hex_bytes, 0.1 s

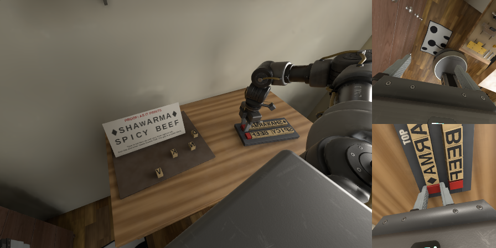R 293 590 531, 1 100 0, 17 -1 -98, 29. L -483 539 9, 0 100 0, 82 0 57, 110. Base. Head -35 47. Camera 629, 0 73 68, 100 0 0

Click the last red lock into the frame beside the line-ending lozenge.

7FB8008058027F8803D3D800800800800800800000800800800800800
